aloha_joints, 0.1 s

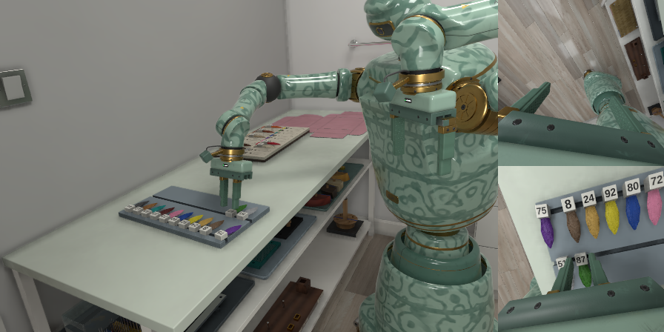R joints 111 19 -105 80 -109 76 -1, 627 -56 53, 19 16 -97, 64 -76 0, 29. L joints 28 128 7 132 163 -99 67, 337 334 250, -4 0 -100, 1 -100 0, 110. Torso joints 194. Base. Camera 769 889 490, -20 -92 -33, -96 25 -10
[0.497, 2.240, 0.120, 2.303, 2.851, -1.720, 1.162, 1.00, 1.935, 0.335, -1.836, 1.395, -1.896, 1.323, -0.010, 0.26, 0.194, 0.000, 0.000, 0.000]

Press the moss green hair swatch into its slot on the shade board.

[0.497, 2.240, 0.120, 2.303, 2.851, -1.720, 1.162, 1.00, 1.908, 0.329, -1.842, 1.385, -1.911, 1.298, 0.003, 0.26, 0.194, 0.000, 0.000, 0.000]
